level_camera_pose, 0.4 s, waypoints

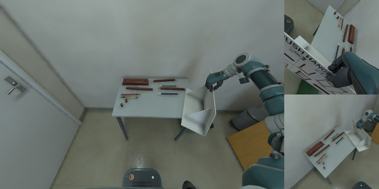R 466 461 445, 32 95 3, -90 30 32, 0, tips 15 37 124, 24 50 125, 4 50 125, -13 49 120, -28 50 108. Base. Camera 744, 0 76 65, 100 0 0
R617615361532595503410530532000t500500500i500500500m500500500r500500500l500500500 B500500500

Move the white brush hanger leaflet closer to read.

R610618363532595504411529534000t500527488i495484493m500496498r501496498
